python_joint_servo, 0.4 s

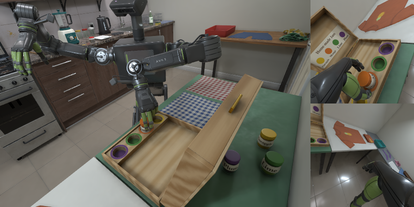R joints 19 103 27 111 104 -93 26, 341 -403 296, 0 0 -100, 100 0 0, 96, tips 15 -12 123, 21 106 124, 4 106 125, -13 107 122, -28 104 102. L joints 108 21 -102 113 70 -93 114, 457 50 73, 0 -1 -100, -92 -39 1, 65, tips 15 -6 124, 24 -86 125, 6 -86 125, -10 -42 61, -21 -39 56. Torso joints 274. Base. Camera 964 151 505, -82 -9 -56, -5 100 -8
right.servo_j([0.328, 1.797, 0.463, 1.929, 1.821, -1.622, 0.451])
right.gripper.move(0.096)
right.move_thumb(0.015, -0.012, 0.123)
right.move_index(0.021, 0.106, 0.124)
right.move_middle(0.004, 0.106, 0.125)
right.move_ring(-0.013, 0.107, 0.122)
right.move_little(-0.028, 0.104, 0.102)
left.servo_j([1.882, 0.365, -1.778, 1.968, 1.215, -1.627, 1.993])
left.gripper.move(0.065)
left.move_thumb(0.015, -0.006, 0.124)
left.move_index(0.024, -0.086, 0.125)
left.move_middle(0.006, -0.086, 0.125)
left.move_ring(-0.010, -0.042, 0.061)
left.move_little(-0.021, -0.039, 0.056)
torso.move(0.274)
base.move(0.000, 0.000, 0.000)

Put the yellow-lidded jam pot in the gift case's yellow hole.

right.servo_j([0.329, 1.796, 0.463, 1.930, 1.820, -1.623, 0.452])
left.servo_j([1.923, 0.390, -1.749, 1.974, 1.259, -1.645, 1.959])
left.gripper.move(0.064)
left.move_thumb(0.015, -0.007, 0.124)
left.move_index(0.024, -0.087, 0.125)
left.move_ring(-0.010, -0.040, 0.065)
left.move_little(-0.021, -0.039, 0.059)
